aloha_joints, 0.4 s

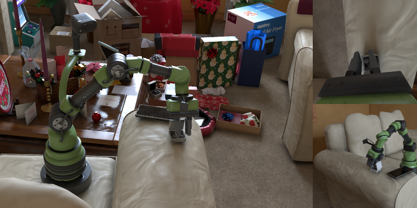R joints -5 39 68 -51 86 -111, 395 -40 44, 7 -41 -91, -99 -15 -1, 21. Camera 251 -1113 840, 4 84 -54, 100 -2 5
[-0.086, 0.687, 1.179, -0.885, 1.501, -1.938, 0.22]

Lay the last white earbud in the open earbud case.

[-0.188, 0.297, 1.664, -0.953, 1.047, -1.723, 0.35]
